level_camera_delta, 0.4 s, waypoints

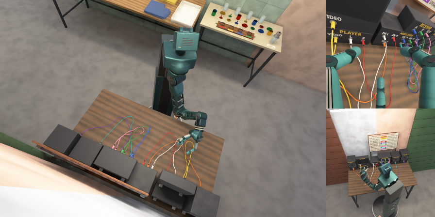R 263 1144 321, -69 49 -54, -62 0 79, 89, tips 0 -53 153, 46 26 153, -46 26 153. Base. Camera 1374, 10 88 47, 99 -11 0

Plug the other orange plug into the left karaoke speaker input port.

R500499500500501500501t500500500i500501500m500501500 B500500500
